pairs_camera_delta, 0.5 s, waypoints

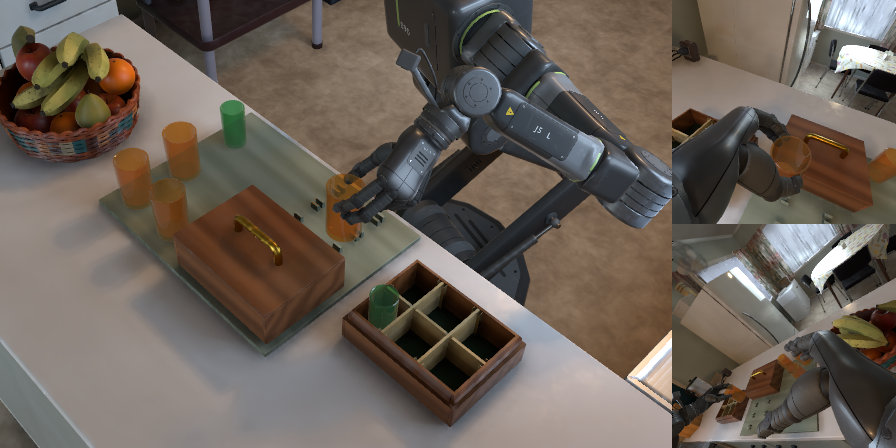R -216 -490 1453, 55 73 -40, -83 42 -38, 96, tips 15 -12 123, 21 106 124, 4 106 125, -13 107 122, -28 104 102. L 18 -42 1228, -73 38 57, 15 -72 68, 49, tips 15 -13 124, 24 -77 126, 7 -77 125, -10 -42 56, -22 -42 51. Base. Camera 1039, 2 -68 -73

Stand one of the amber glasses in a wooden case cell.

R: position x=+0 y=+0 z=+0 rotation rx=-0.1 ry=+0.0 rz=+0.0 | L: position x=+98 y=+118 z=-115 rotation rx=+0.2 ry=-10.8 rz=-11.6 grip=-15 thumb thumb_x=+2 thumb_y=-18 thumb_z=-3 index index_x=-1 index_y=+9 index_z=-1 middle middle_x=+0 middle_y=+10 middle_z=-2 ring ring_x=+0 ring_y=+0 ring_z=+0 little little_x=+1 little_y=+1 little_z=+1
